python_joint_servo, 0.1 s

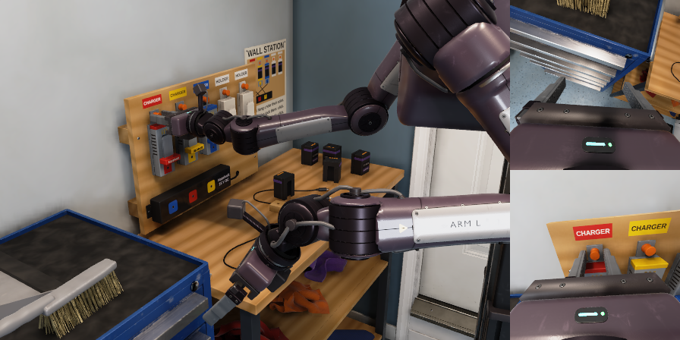R joints 29 5 -30 61 39 -7 18, 767 -204 350, 96 -26 -1, -26 -96 0, 32. L joints -43 2 22 129 -31 -42 22, 364 304 218, 65 -1 -76, 0 -100 1, 110. Torso joints 945. Base. Camera 68 941 719, 33 -87 -37, -94 -34 -3
right.servo_j([0.503, 0.084, -0.530, 1.061, 0.673, -0.130, 0.306])
right.gripper.move(0.032)
left.servo_j([-0.742, 0.043, 0.378, 2.254, -0.540, -0.738, 0.386])
left.gripper.move(0.110)
torso.move(0.945)
base.move(0.000, 0.000, 0.000)

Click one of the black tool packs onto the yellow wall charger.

right.servo_j([0.474, 0.091, -0.536, 1.108, 0.687, -0.142, 0.292])
